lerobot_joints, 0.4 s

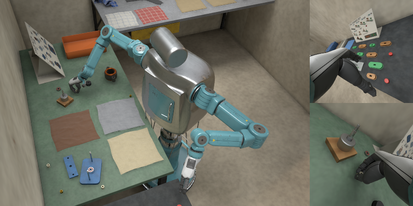R joints 87 95 -126 100 28 -42 105, 320 -624 18, 0 0 -100, 54 -84 0, 5, tips 16 36 124, 21 54 125, 4 58 126. L joints 119 93 -101 131 63 -84 65, 400 430 282, 0 0 -100, -88 -47 0, 96, tips 15 12 123, 21 -106 124, 4 -106 125. Torso joints 346. Base. Camera 996 785 1512, -49 -47 -73, -72 70 3
{"right_j1.pos": 87.1, "right_j2.pos": 94.9, "right_j3.pos": -125.9, "right_j4.pos": 99.6, "right_j5.pos": 27.8, "right_j6.pos": -42.3, "right_j7.pos": 105.0, "right_grip.pos": 5, "right_thumb_x.pos": 16.5, "right_thumb_y.pos": 36.3, "right_thumb_z.pos": 124.3, "right_index_x.pos": 21.2, "right_index_y.pos": 54.1, "right_index_z.pos": 124.9, "right_middle_x.pos": 3.5, "right_middle_y.pos": 58.3, "right_middle_z.pos": 126.1, "left_j1.pos": 118.8, "left_j2.pos": 92.9, "left_j3.pos": -101.0, "left_j4.pos": 130.8, "left_j5.pos": 63.4, "left_j6.pos": -84.3, "left_j7.pos": 65.3, "left_grip.pos": 100, "left_thumb_x.pos": 15.2, "left_thumb_y.pos": 12.0, "left_thumb_z.pos": 123.1, "left_index_x.pos": 21.2, "left_index_y.pos": -105.7, "left_index_z.pos": 124.2, "left_middle_x.pos": 4.1, "left_middle_y.pos": -106.2, "left_middle_z.pos": 125.3, "t1.pos": 345.8, "forward.pos": 0.0, "left.pos": 0.0, "turn_left.pos": 0.0}

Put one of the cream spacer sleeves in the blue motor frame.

{"right_j1.pos": 88.4, "right_j2.pos": 100.2, "right_j3.pos": -119.5, "right_j4.pos": 104.5, "right_j5.pos": 33.3, "right_j6.pos": -46.9, "right_j7.pos": 95.4, "right_grip.pos": 0, "right_thumb_x.pos": 15.4, "right_thumb_y.pos": 43.5, "right_thumb_z.pos": 122.3, "right_index_x.pos": 20.9, "right_index_y.pos": 51.9, "right_index_z.pos": 124.4, "right_middle_x.pos": 4.3, "right_middle_y.pos": 52.6, "right_middle_z.pos": 123.4, "left_j1.pos": 118.8, "left_j2.pos": 92.9, "left_j3.pos": -101.0, "left_j4.pos": 130.8, "left_j5.pos": 63.4, "left_j6.pos": -84.3, "left_j7.pos": 65.3, "left_grip.pos": 100, "left_thumb_x.pos": 15.2, "left_thumb_y.pos": 12.0, "left_thumb_z.pos": 123.1, "left_index_x.pos": 21.2, "left_index_y.pos": -105.7, "left_index_z.pos": 124.2, "left_middle_x.pos": 4.1, "left_middle_y.pos": -106.2, "left_middle_z.pos": 125.3, "t1.pos": 345.8, "forward.pos": 0.0, "left.pos": -0.1, "turn_left.pos": 0.0}
